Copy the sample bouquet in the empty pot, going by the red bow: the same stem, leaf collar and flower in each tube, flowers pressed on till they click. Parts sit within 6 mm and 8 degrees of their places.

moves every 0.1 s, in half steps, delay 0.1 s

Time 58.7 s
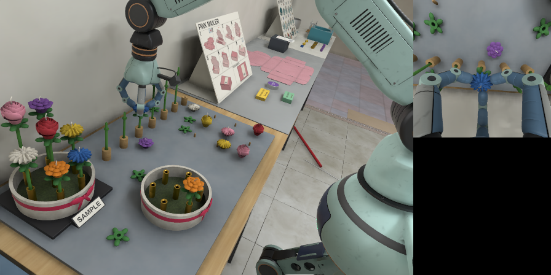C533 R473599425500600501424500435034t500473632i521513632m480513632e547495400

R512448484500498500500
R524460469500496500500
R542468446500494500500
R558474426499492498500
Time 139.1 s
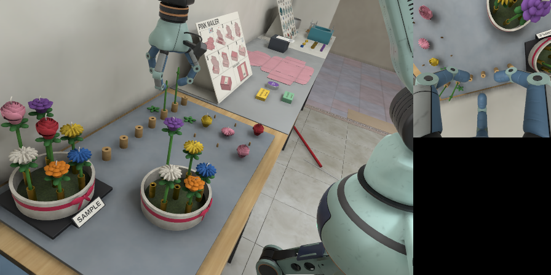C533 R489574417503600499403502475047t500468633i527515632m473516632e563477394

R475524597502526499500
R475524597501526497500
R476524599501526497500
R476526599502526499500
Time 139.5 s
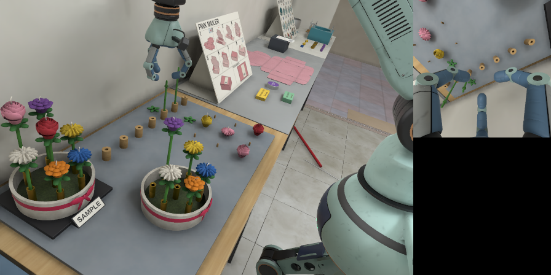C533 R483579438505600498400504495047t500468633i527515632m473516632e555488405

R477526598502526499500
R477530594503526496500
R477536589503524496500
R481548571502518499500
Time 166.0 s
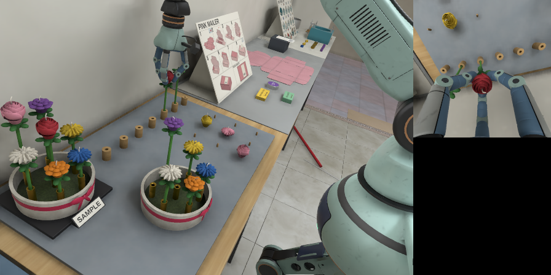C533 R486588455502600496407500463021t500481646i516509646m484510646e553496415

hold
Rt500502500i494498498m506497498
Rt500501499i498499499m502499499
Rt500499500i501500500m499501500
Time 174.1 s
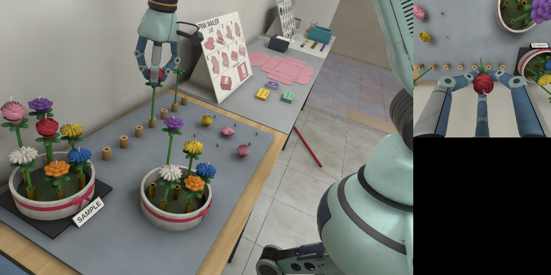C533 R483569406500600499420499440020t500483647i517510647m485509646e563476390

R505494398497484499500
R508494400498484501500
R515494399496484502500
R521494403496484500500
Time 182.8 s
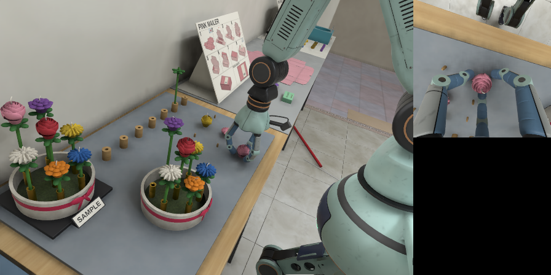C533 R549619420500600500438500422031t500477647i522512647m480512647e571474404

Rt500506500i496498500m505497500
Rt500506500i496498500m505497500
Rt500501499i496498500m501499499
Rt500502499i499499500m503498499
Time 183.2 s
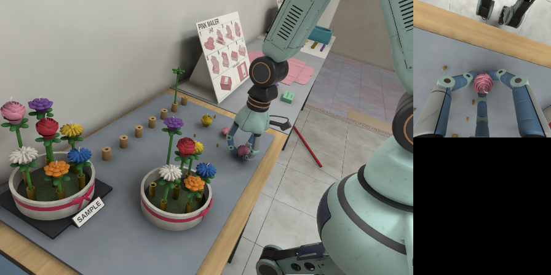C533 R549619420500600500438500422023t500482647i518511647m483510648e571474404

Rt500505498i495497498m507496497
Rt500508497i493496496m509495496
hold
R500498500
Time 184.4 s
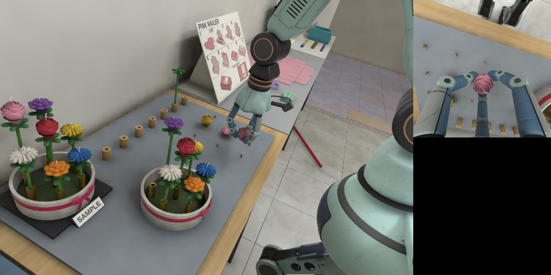C533 R543603425500600500438500422021t500483646i517510646m485510647e580467398

R433446558
R433452561
R432454563
R430454564
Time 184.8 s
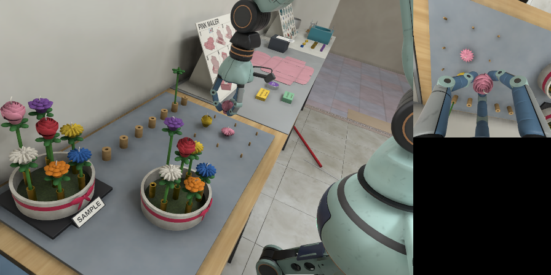C533 R528591438501600500438500422021t500483646i517510646m484509647e578469401

R431456562
R431458562
R429458563
R429458563
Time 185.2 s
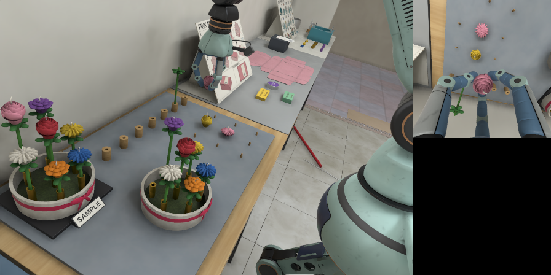C533 R513581452501600500438501422021t500483646i517510646m484509647e572475407

R429460563
R431464562
R439472555
R450482547
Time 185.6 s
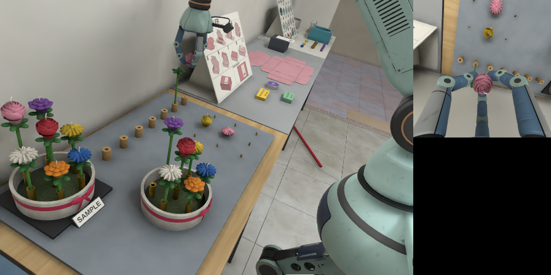C533 R498573465501600500438501422021t500483646i517510646m484509647e563485415

R465496532
R478506518
R489506508
hold
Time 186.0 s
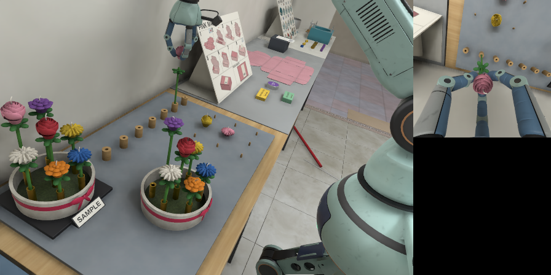C533 R493573470501600500438501422021t500483646i517510646m484509647e559492418

R500500500501500502500
hold
hold
R503522501497500495500
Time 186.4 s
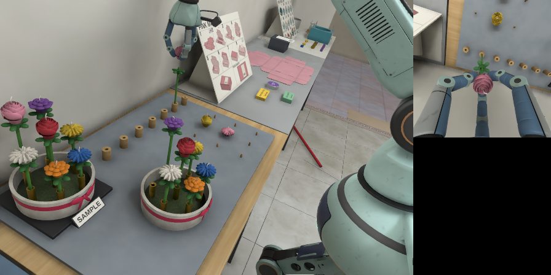C533 R493573470500600501438500422021t500483646i517510646m484509647e559492418

R504542503495500491500
R502540504496500493500t500505498i495496498m508494496
R500524500
R502514499
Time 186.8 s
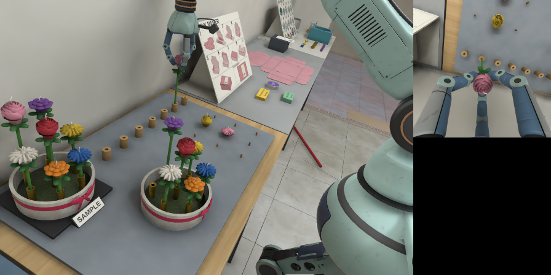C533 R493580470505600498438502422021t500483647i517510646m484509647e557497420

R500510500
R500506500
hold
hold
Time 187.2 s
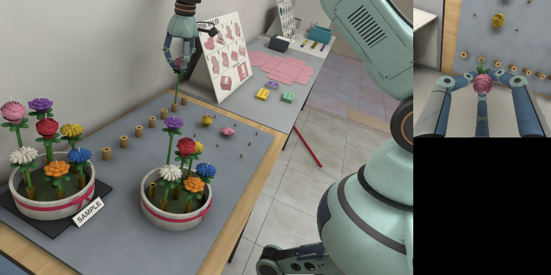C533 R493582470505600498438501422021t500482647i517509646m485509647e556497420

Rt500503499i497499499m504497498
Rt500501500i499500500m500500501
Rt500498500i502501500m498501500
Rt500496500i504502500m496502500
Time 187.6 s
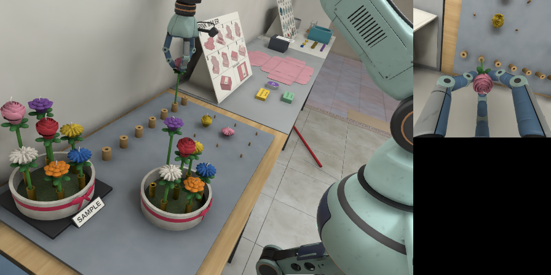C533 R493582470505600498438501422023t500481647i518510646m483510648e556497420

Rt500490499i509505500m491505499
Rt500490499m491505499
Rt500494500i504503501m494503500
hold
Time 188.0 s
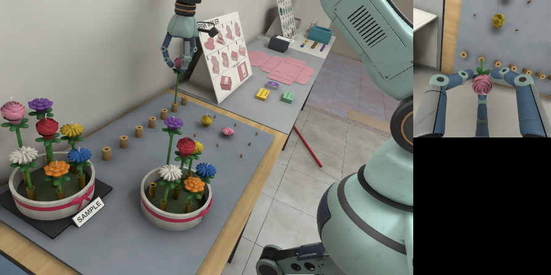C533 R493582470505600498438502422042t500471646i526514646m475515647e556497420

R498492501501500502500i499500500
R497476499502500504500
R499466498503500505500t500505500i495497500m505497500
R501468497503500505500
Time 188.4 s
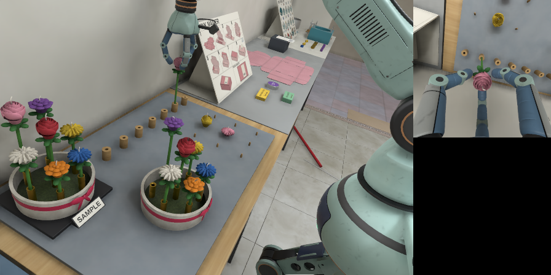C533 R493577470502600499438501422040t500472647i524514647m475514647e558494419

R500476500503500505500t500505500m506497499
R500488500t500505500i495497500m506497500
Rt500502499i497498499m503498499
R500502500t500506498i492495497m508495497
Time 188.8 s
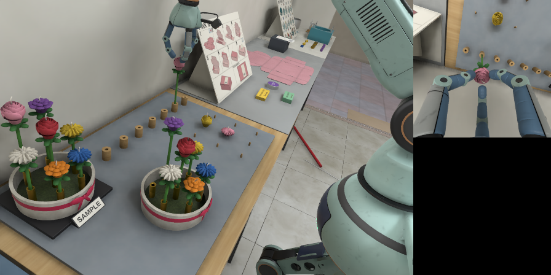C533 R493574470500600501438500422026t500479647i519511647m482511647e559491418

R500506500t500503499i496498498m503498498
R500510500t500507498i492495496m508495496
R498512501t500499501i502501501m498501501
R500514500t500501500i498499500m502499500
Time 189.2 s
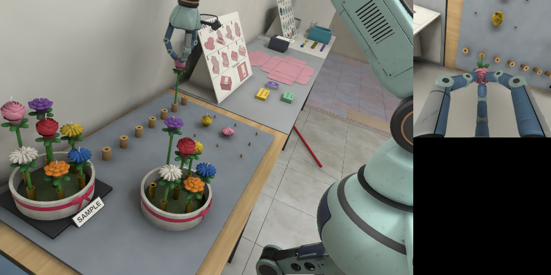C533 R493576470500600501438501422016t500483645i514508644m487508644e559492418

R500518500t500502499i497498499m503498499
R500518500
R500520500i495497498
hold
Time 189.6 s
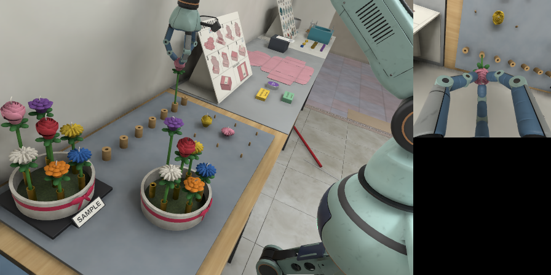C533 R493576470500600501438501422018t500482645i515508645m486508645e559492418

hold
R500506500t500501500i498499500m502499500
R500494500t500501500i500500501m501500500
R498492501t500498500i502501500m498501500
Rt500496500i504502500m496502500
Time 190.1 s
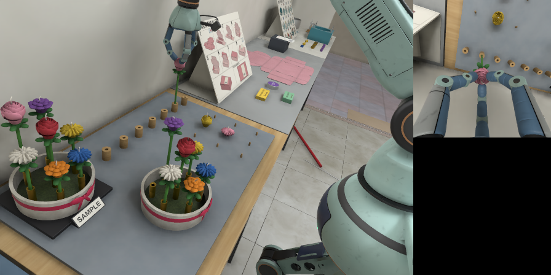C533 R493576470500600501438501422018t500482645i515509645m486508645e559492418

Rt500492500i507504500m492504500
R500504500t500492501i507504501m492505501
R500514500t500494501m493504501
R502524499i504502501
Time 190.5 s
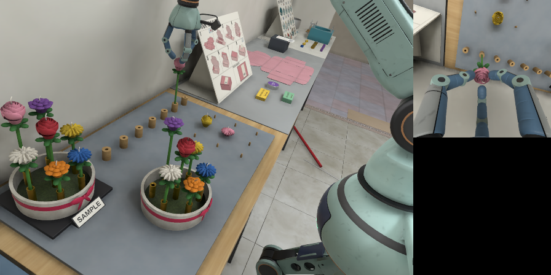C533 R493576470500600501438501422034t500474646i521512646m479512645e559492418

R502528499t500498501m497502501
R500528500t500504501i497498501m503499501
R500520500m503498501
Rt500505500i496498500m504498500
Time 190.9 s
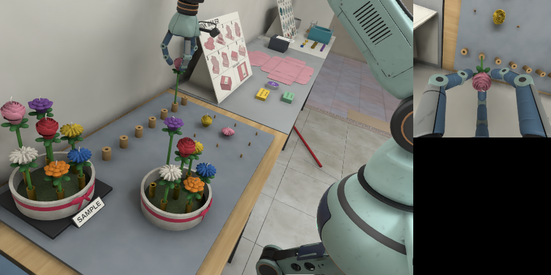C533 R493582470500600501438500422036t500474647i523513647m477513647e558494419

Rt500506500i495497500m504497500
Rt500506500i495497500m505497500
Rt500505500
Rt500506500i495497500m505497500
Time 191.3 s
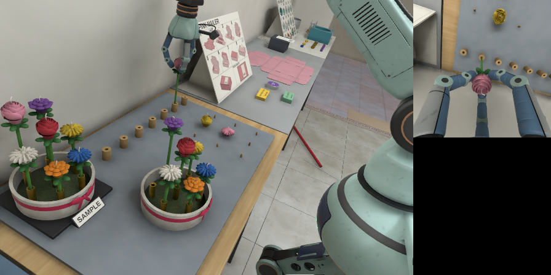C533 R493582470500600501438500422024t500481647i518510647m481511647e558494419

Rt500503498i497498498m503498498
Rt500506497i492496496m507496496
Rm508495496
Rm507496497
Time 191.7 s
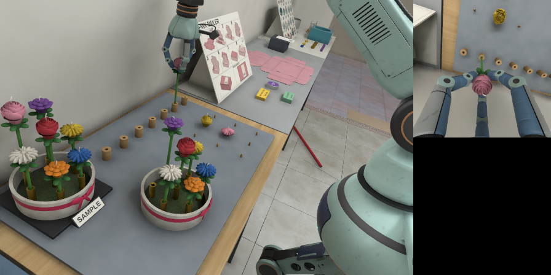C533 R493582470500600501438500422021t500482646i516510647m483510646e558494419

hold
Ri493495497
hold
R500488500
R500474500
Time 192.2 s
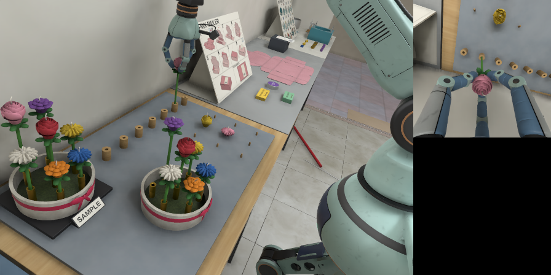C533 R493582470500600501438501422021t500482646i516509647m483510646e558493419

R500464500
R500462500
R500470500
R500478500
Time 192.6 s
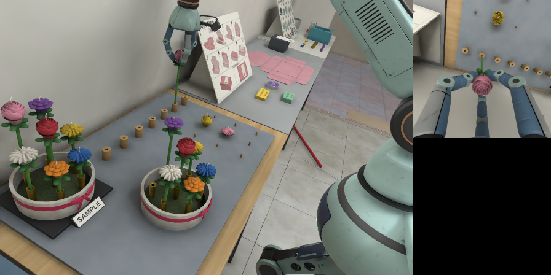C533 R493574470500600501438501422021t500482646i516509647m483510646e560491418

R500488500
hold
hold
hold
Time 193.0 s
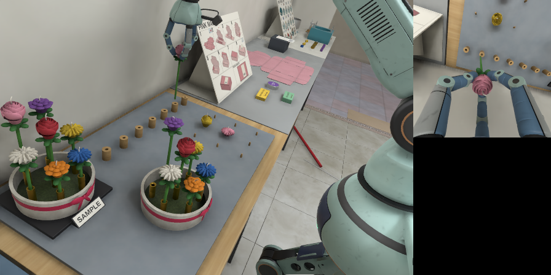C533 R493572470500600501438501422021t500482646i516509647m483510646e560491418

R497488490500502500500
R495474478
R490468451498506501500
R486470426498508501500
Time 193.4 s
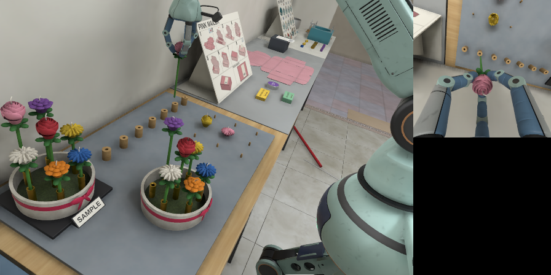C533 R492568464500600500436500423021t500482646i516509647m483510646e561488415

R483478412500510500500
R481484404498512501500
R482490403497512499500
R484492402497510499500
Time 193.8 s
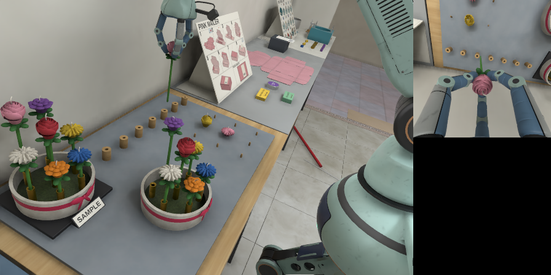C533 R488564444499600500429500429021t500482646i516509647m483510646e562481404

R484492402498510501500
R487494398498512501500
R490494401498512501500
R490494401498510501500
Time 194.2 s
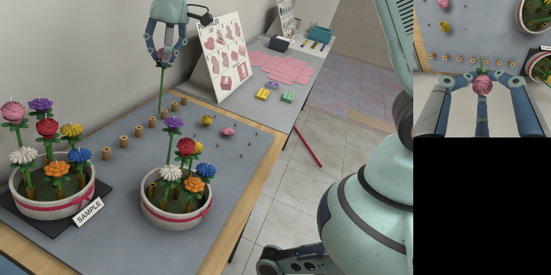C533 R485562422499600500424499435021t500482646i516509647m483510646e564476395

R492494400496510500500
R494494399496512502500
R497494400498512501500
R502494402497510499500
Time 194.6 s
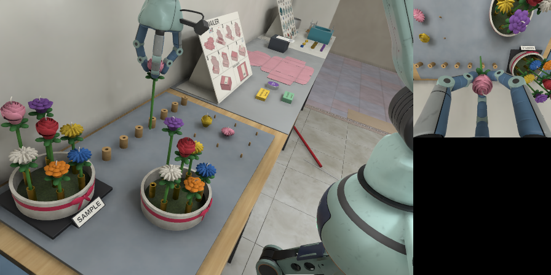C533 R484561400498600499418497442021t500482646i516509647m483510646e567472387

R507496401497510499500
R511496401498512501500
R522500405498512501500
R531506409497510499500
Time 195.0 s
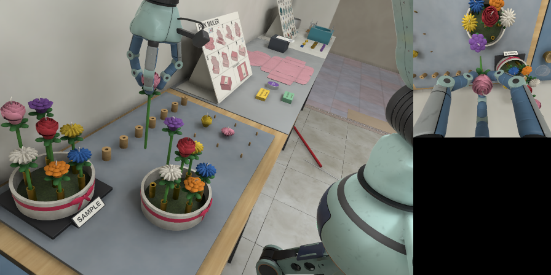C533 R487561378497600498414497450021t500482646i516509647m483510646e570469380

R534512428497508499500
R534518448498508501500
R525522471
R515522485497502499500
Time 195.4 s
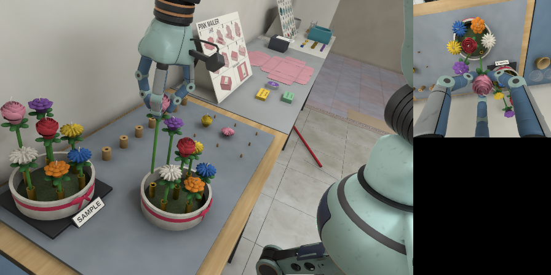C533 R494564366496600498411496454021t500482646i516509647m483510646e574467377

R506514494
hold
hold
hold
R498502501
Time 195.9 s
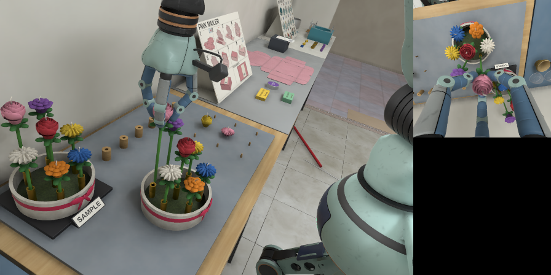C533 R495566365497600497411496455021t500482646i516509647m483510646e574467377

R496506502
R496510500501500502500
R497510499
R500510500
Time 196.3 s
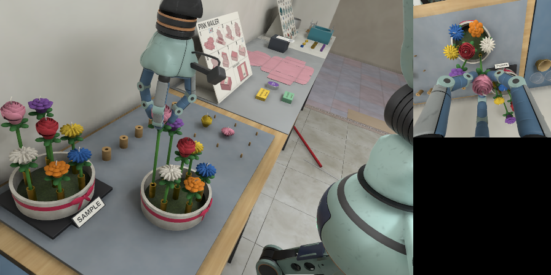C533 R494568365496600497411496455021t500482646i516509647m483510646e573467377

R500512500
R500512500
R500510500
R500510500i493494496m506496497
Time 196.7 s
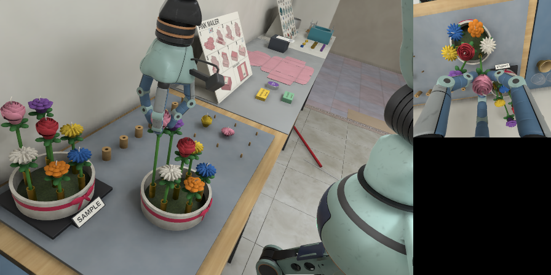C533 R494571365496600497411496455021t500482646i516509647m483510646e572468377

R499510498
R497510499
R497512499
R499512498
